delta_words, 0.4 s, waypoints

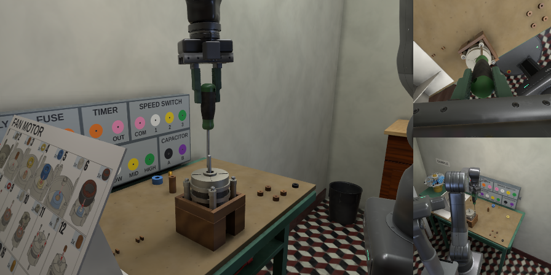R 1 67 640, 3 100 -5, 94 -1 35, 32. Base. Camera 381, 0 24 97, 100 1 0

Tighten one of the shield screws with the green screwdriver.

R down 3 cw 43 close 9 B500500500
